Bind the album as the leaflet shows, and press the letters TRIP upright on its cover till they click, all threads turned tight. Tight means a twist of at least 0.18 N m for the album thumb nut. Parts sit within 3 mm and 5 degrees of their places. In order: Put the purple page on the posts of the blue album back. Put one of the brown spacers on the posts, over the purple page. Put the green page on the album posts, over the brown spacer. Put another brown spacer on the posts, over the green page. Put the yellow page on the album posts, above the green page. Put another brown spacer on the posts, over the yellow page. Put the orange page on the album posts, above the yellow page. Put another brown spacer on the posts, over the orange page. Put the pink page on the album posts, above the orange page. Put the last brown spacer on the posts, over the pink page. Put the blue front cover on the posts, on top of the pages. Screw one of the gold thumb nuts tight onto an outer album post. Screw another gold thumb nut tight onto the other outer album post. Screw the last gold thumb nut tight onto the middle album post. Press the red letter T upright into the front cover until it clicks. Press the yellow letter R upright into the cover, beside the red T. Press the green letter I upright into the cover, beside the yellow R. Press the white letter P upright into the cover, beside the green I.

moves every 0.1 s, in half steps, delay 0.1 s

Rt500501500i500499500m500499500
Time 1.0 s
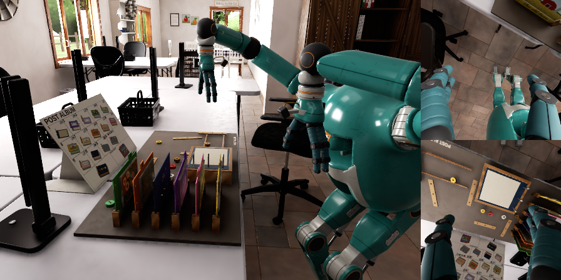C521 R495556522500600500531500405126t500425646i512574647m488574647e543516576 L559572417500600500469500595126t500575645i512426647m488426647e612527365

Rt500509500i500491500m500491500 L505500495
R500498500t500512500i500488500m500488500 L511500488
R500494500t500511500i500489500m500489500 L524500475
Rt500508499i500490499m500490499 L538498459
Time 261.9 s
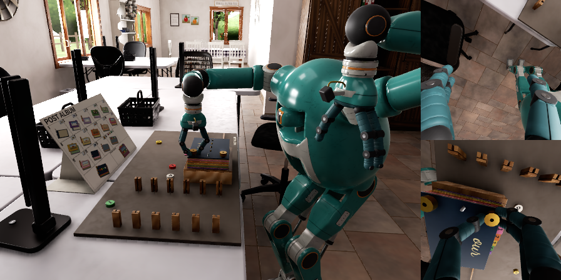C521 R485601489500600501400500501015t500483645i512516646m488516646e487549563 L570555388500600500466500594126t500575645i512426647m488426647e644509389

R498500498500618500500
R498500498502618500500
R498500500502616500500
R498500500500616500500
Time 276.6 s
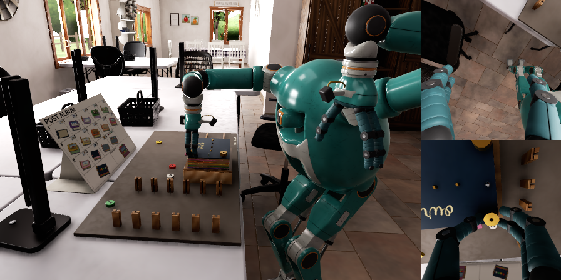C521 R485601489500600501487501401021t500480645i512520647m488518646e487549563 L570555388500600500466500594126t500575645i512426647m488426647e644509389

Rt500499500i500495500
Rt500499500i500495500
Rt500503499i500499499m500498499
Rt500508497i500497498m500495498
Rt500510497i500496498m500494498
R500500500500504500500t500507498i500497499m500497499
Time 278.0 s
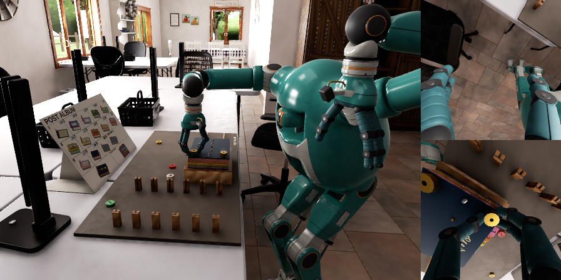C521 R485601489500600500405500469016t500482645i512516646m488516646e487549563 L570555388500600500466500594126t500575645i512426647m488426647e644509389

R500500498502618500500
R498500498500618500500i500494498
R498500498500618500500
R498500500500616500500
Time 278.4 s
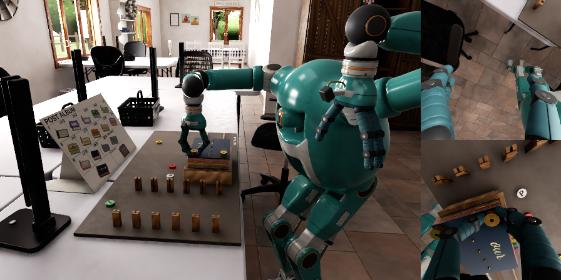C521 R485601489500600500415500553015t500483645i512515646m488516646e487550562 L570555388500600500466500594126t500575645i512426647m488426647e644509389

R498500500502616500500
R498500500502618500500
R498502500502618500500t500506498i500497499m500496499
R498502500500616500500
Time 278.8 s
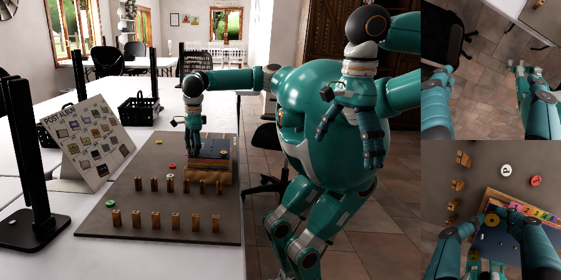C521 R485601489500600501486499599015t500483645i512515646m488516646e487551562 L570555388500600500466500594126t500575645i512426647m488426647e644509389

R498500500500616500500
R498502502500616500500i500496499
R498502502502618500500
R500502502502618500500
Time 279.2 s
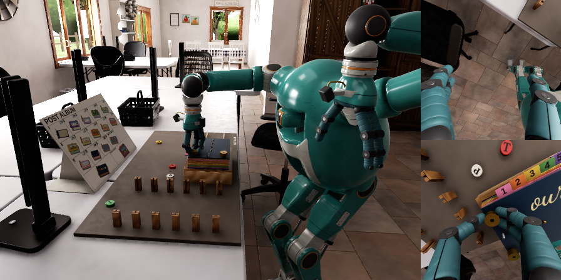C521 R485601489500600500566500575016t500483645i512515646m488517646e487552562 L570555388500600500466500594126t500575645i512426647m488426647e644509389

R500502502500616500500t500508497i500495498m500494498e500498502
R499502506502612498500t500511496i500492498
R495502513504590499500t500513495i500491497
R500500508500474500500m500498499
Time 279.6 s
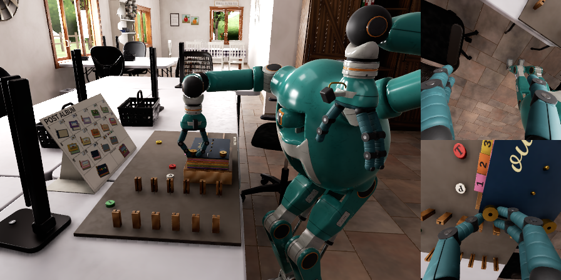C521 R485601486500600498600500505016t500481646i512517646m488511644e487551561 L570556387500600500466500594126t500575645i512426647m488426647e644509389

hold
R500500508t500508497i500490497
Rm500499500
hold
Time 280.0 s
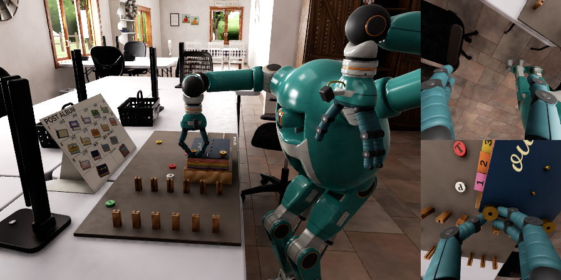C521 R485601486500600498597500524011t500486644i512517646m488510644e487552561 L570555388500600500466500594126t500575645i512426647m488426647e644509389

R500500502500500500500
hold
R500500502
hold
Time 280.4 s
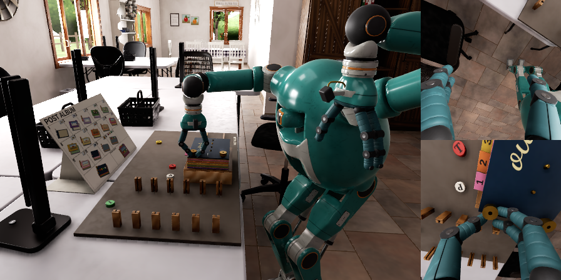C521 R485601486500600498597500523010t500486644i512517646m488510644e487552561 L570555388500600500466500594126t500575645i512426647m488426647e644509389

R500500500500500500500
hold
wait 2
R499500506502498500500t500506498i500491497
R498500510t500503499i500496499
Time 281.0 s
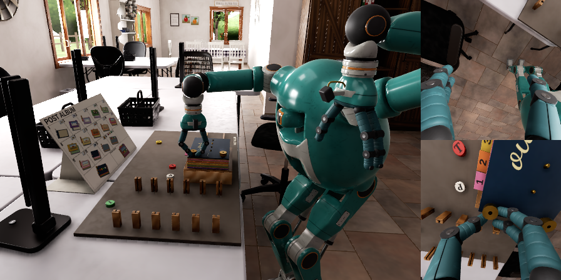C521 R485601486500600498597500523010t500486644i512517647m488510644e487552561 L570555388500600500466500594126t500575645i512426647m488426647e644509389

R497500512502498500500t500499500i500501500
R495498511t500498500i500502500m500502500
R495498513504500501500t500497500i500503500m500504501
R495498513t500497499i500503499m500505500
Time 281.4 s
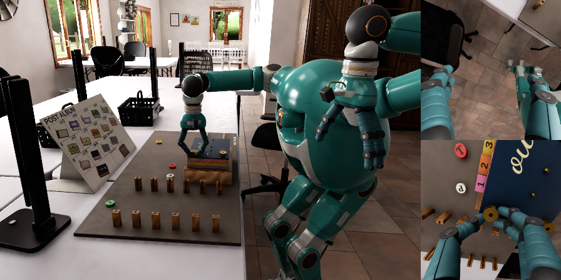C521 R485601487500600499597500524016t500482645i512520647m488511644e487551562 L570555388500600500466500594126t500575645i512426647m488426647e644509389

R495496511t500495500i500504500m500508502
R496496509502500500500t500495500i500502500m500510502
R496498507t500495501m500510502
R497500505502500500500t500498501m500508502
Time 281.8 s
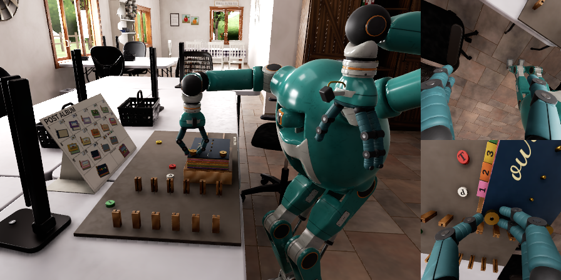C521 R484600489500600500597500524028t500477645i512523647m488521646e487551563 L570555388500600500466500594126t500575645i512426647m488426647e644509389

Rm500503501
hold
Rm500498500
hold
Rt500505500i500496500m500495500
Ri500495500m500494500
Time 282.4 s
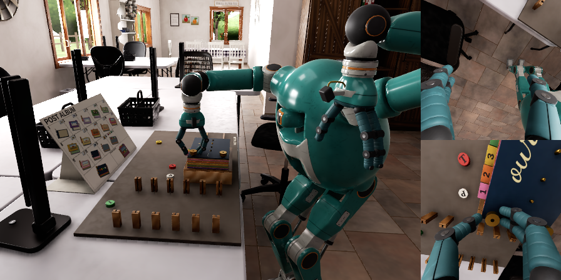C521 R484600490500600501597500524028t500477646i512522647m488523647e487551563 L570555388500600500466500594126t500575645i512426647m488426647e644509389

Rt500506500i500495500m500494500
Rt500505500i500495500m500494500
R500500500t500505500i500495500m500499499
Rt500501500i500495500
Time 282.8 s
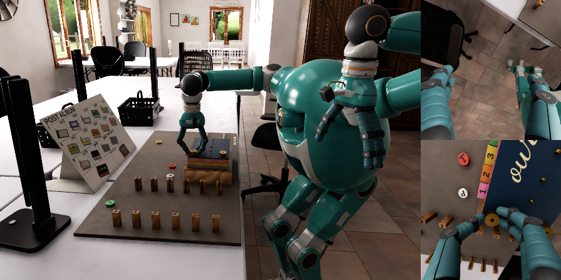C521 R484600490500600501597500524018t500482646i512516647m488519648e487551563 L570555388500600500466500594126t500575645i512426647m488426647e644509389

Ri500495500
Rt500504499i500498499m500496499
Rt500508497i500496498m500492498
Rt500510497i500495498m500491498
R500500500500504500500i500495498
R500500500500526500500t500509497
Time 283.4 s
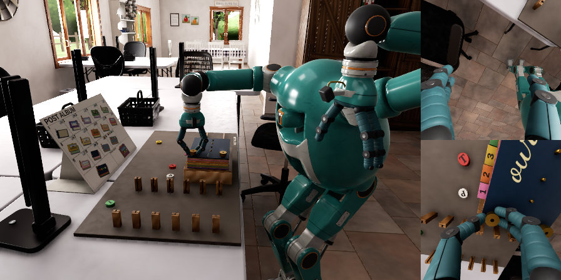C521 R484600490500600501597500523016t500484646i512515647m488519647e487551563 L570555388500600500466500594126t500575645i512426647m488426647e644509389

R500500500500554500500i500494498
R502500500500584500500
R502500500500606502500m500491497
R500500500500616502500t500509496m500490497
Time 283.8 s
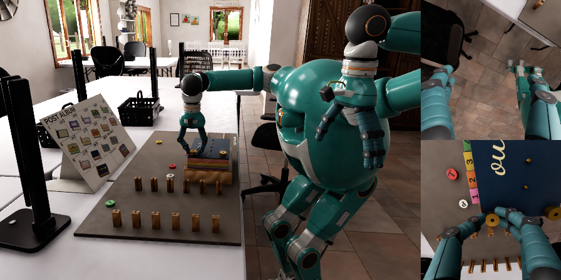C521 R484600490499600501594501467015t500484646i512515647m488519647e487551563 L570555388500600500466500594126t500575645i512426647m488426647e644509389

R500500500500618500500t500510495i500493497
R498500500500618500500t500511496i500492497m500489497
R498500500502610500500t500511496
R496500499502570500500
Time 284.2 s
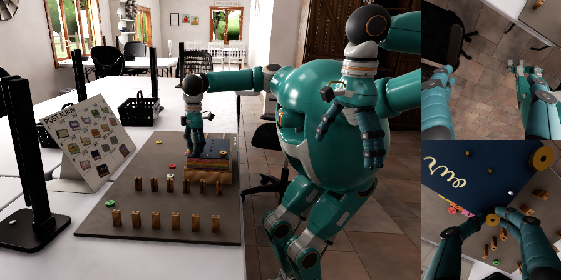C521 R485600490500600501537501407015t500485645i512515646m488519647e487553563 L570555388500600500466500594126t500575645i512426647m488426647e644509389

R496500501500526500500m500489496
hold
hold
R500500500
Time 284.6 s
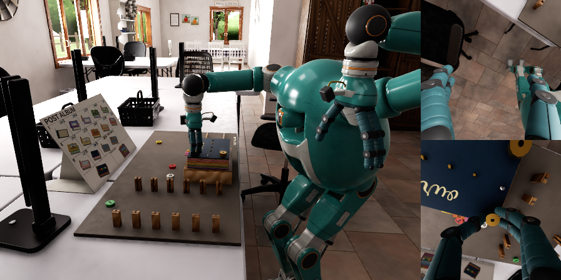C521 R485600490500600501527501404015t500485646i512515646m488519647e487553563 L570555388500600500466500594126t500575645i512426647m488426647e644509389

hold
hold
hold
R500500500
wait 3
Rt500510496m500490497
R496500501t500505498i500497499m500495499
R493500503500492500500t500499500i500501500m500501500
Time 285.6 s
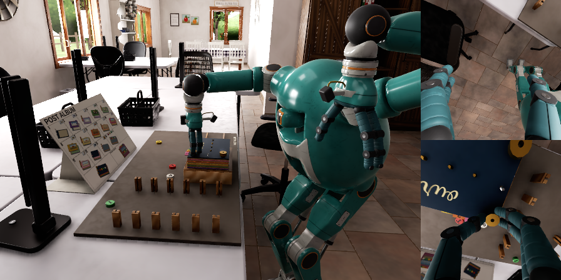C521 R485600490500600501527501404015t500484646i512514646m488519647e487553563 L570555388500600500466500594126t500575645i512426647m488426647e644509389

R493500503500466500500t500498500i500502500m500502500
R494500501500438500500t500497500i500502500m500503500
R496500501500412500500t500496500i500502500m500504500
R498500500500394500500t500495500i500503500
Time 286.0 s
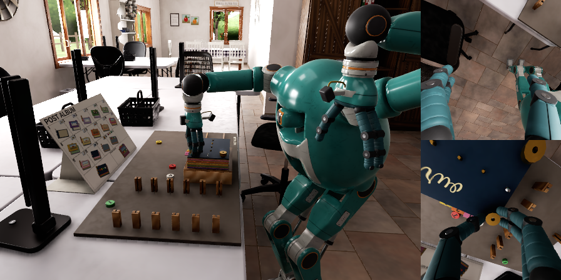C521 R484600490500600501556501417021t500482646i512519647m488521647e487552563 L570555388500600500466500594126t500575645i512426647m488426647e644509389

R498500500500386500500i500503499m500500499
R498500498500384500500
R500500498500384500500
R500500498500384500500m500499500
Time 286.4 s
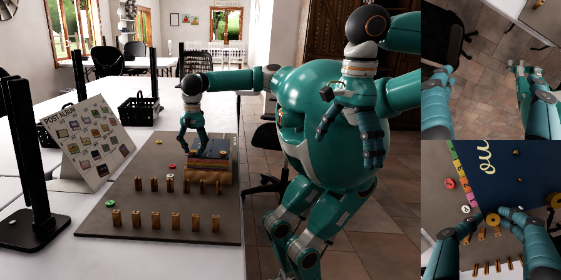C521 R484600490499600501599501487027t500477646i512521646m488523646e487552563 L570555388500600500466500594126t500575645i512426647m488426647e644509389

R500500498500384500500
R500500498500384500500
R502500498500384498500
R502500498500384498500
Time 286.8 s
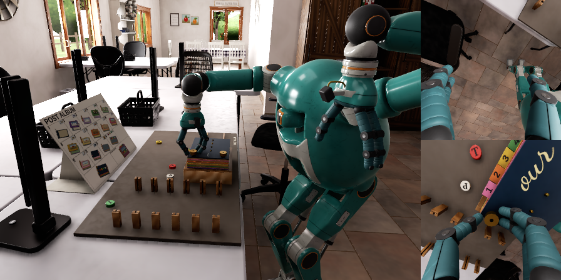C521 R484600489499600501575500567027t500477646i512522646m488522646e487551562 L570555388500600500466500594126t500575645i512426647m488426647e644509389

R500500498498384500500
R500500500498386500500
R502500500500384500500
R502500500500384500500
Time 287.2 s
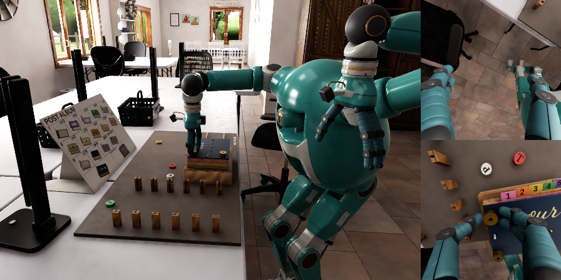C521 R484600489500600501499499600027t500477646i512522646m488522646e487551562 L570555388500600500466500594126t500575645i512426647m488426647e644509389

R502500500500384500500
R502500502500384500500
R502500502500384498500
R500500502500384498500
